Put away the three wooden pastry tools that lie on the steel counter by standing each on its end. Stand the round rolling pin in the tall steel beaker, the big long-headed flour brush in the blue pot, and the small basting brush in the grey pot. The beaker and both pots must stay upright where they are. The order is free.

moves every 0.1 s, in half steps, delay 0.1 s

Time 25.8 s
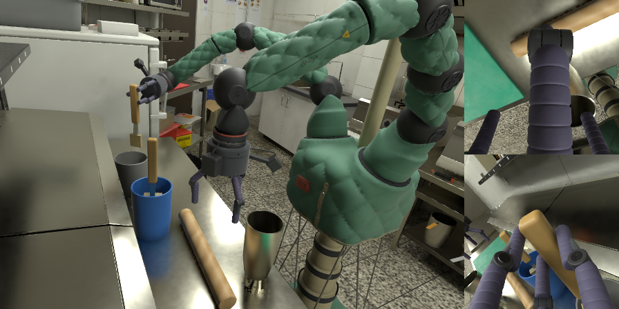C524 R431561481477503403403500523034e518509541 L504588376500600500456500590102e581486389

R501496498497502500500
hold
R504496498
hold
R504508498
R504528498499500502500
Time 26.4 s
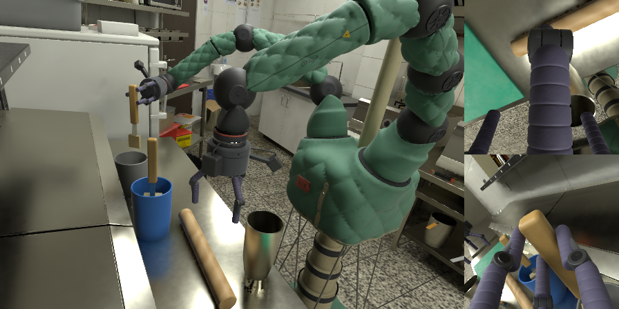C524 R430561481476500403403500524034e517511541 L504588376500600500456500590102e581486389

R504554498
R504576498
R504594498
R506608499
R506612499
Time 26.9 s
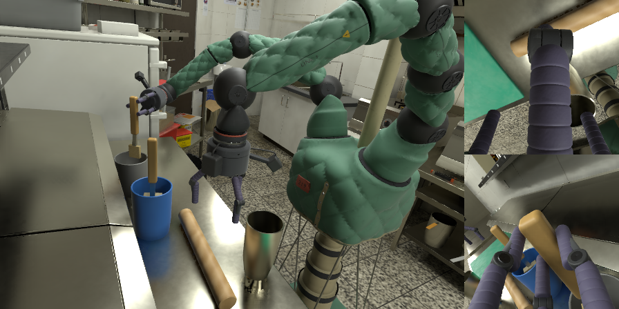C524 R430572481476499403403500524034e514518541 L504588376500600500456500590102e581486389

R506608499
R504594498
R504580498
R503562500
R503546500
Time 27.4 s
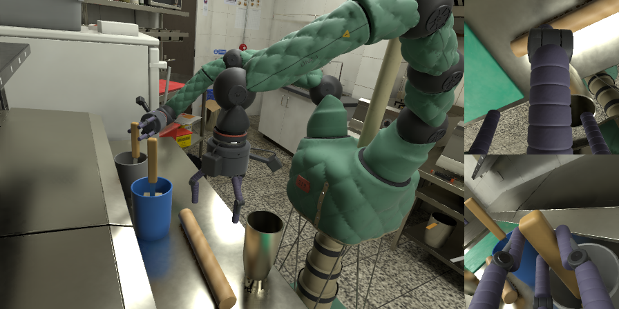C524 R430594481477499403403500523034e510535540 L504588376500600500456500590102e581486389

R503528500
hold
hold
hold
hold
